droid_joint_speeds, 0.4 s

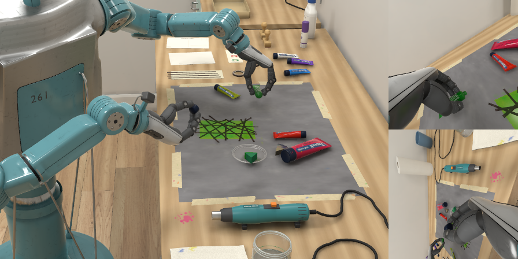R joints 69 20 -64 110 -120 46 -29, 486 142 204, -7 99 13, 47 15 -87, 13, tips 15 30 124, 21 59 125, 5 57 125. L joints -29 50 52 120 46 -74 51, 367 572 58, 11 -14 -98, -63 -78 4, 20, tips 15 -28 124, 24 -62 126, 7 -65 125. Torso joints 189. Camera 1339 -826 904, -57 65 -50, 75 66 0

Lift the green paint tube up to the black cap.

[0.09, 0.12, -0.06, 0.14, -0.26, -0.04, -0.29, 1.00, 0.000, 0.000, 0.000, 0.000, 0.000, 0.000, 0.000, 0.000, 0.000, 0.13, 0.44, -0.09, 0.28, 0.54, -0.32, 0.19, 0.95, 0.000, 0.000, 0.000, 0.000, 0.000, 0.000, 0.000, 0.000, 0.000, -0.002]
